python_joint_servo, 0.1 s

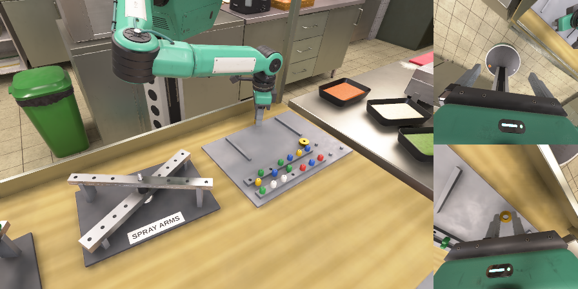R joints 77 47 -94 108 -104 79 31, 538 -212 44, 0 0 -100, -52 85 0, 26. L joints 110 24 -80 123 -65 94 -78, 371 28 353, 1 0 -100, 0 -100 0, 110. Torso joints 714. Base. Camera 823 -899 549, -42 64 -65, 83 56 1
right.servo_j([1.337, 0.813, -1.648, 1.885, -1.807, 1.387, 0.548])
right.gripper.move(0.026)
left.servo_j([1.924, 0.414, -1.404, 2.143, -1.141, 1.643, -1.369])
left.gripper.move(0.110)
torso.move(0.714)
base.move(0.000, 0.000, 0.000)

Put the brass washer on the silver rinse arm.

right.servo_j([1.370, 0.926, -1.661, 1.933, -1.778, 1.381, 0.482])
right.gripper.move(0.000)
